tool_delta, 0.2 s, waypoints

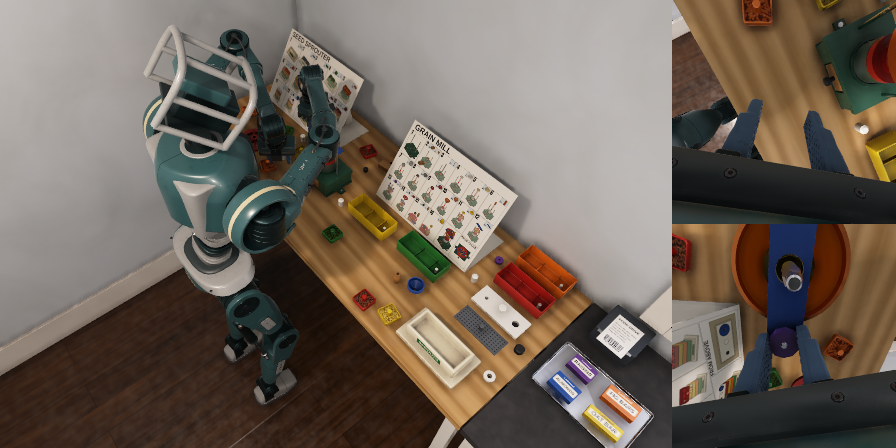R -77 1169 1309, 1 100 0, -56 0 -83, 26. L -183 1173 1158, 0 95 31, 100 0 1, 43. Base. Camera 1371, 0 79 61, 100 0 0

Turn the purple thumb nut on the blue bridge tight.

R500500500500500502510 L500500500 B500500500
